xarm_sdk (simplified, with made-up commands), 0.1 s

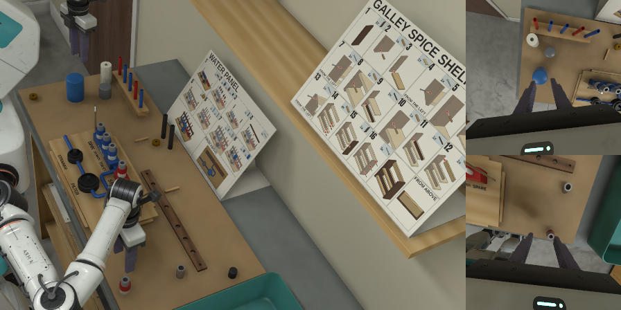R 307 -348 126, 2 1 -100, 7 -100 -1, 56. L 451 413 204, 0 0 -100, 30 -95 0, 40. Base. Camera -77 -1211 1452, 44 57 -69, 87 -48 15
right.set_servo_cartesian([307.3, -348.2, 125.7, -179.4, -0.9, 3.8])
right.set_gripper_position(369)
left.set_servo_cartesian([451.1, 413.1, 203.8, -180.0, 0.2, 17.6])
left.set_gripper_position(263)
base.move(0.0, 0.0, 0.0)

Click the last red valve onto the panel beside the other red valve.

right.set_servo_cartesian([301.1, -371.1, 109.5, -180.1, -0.1, 0.8])
left.set_servo_cartesian([451.4, 413.6, 203.2, -179.9, 0.2, 17.6])
base.move(-0.1, 0.0, 0.0)
